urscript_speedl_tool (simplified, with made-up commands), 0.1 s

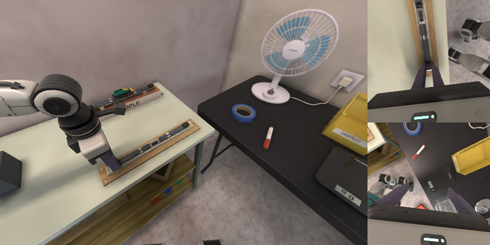R 471 140 217, 0 100 0, 100 0 5, 128. L -222 404 209, 0 100 1, 60 0 -80, 18. Base. Camera 439, 0 72 69, 100 0 0

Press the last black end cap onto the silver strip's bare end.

right: speedl(in_tool([0.000, 0.000, 0.000, 0.00, 0.00, 0.00]), a=5)
right: rq_move(0)
left: speedl(in_tool([0.005, -0.007, -0.050, 0.03, 0.05, 0.00]), a=5)
left: rq_move(172)
set_base([0.000, 0.000, 0.00])
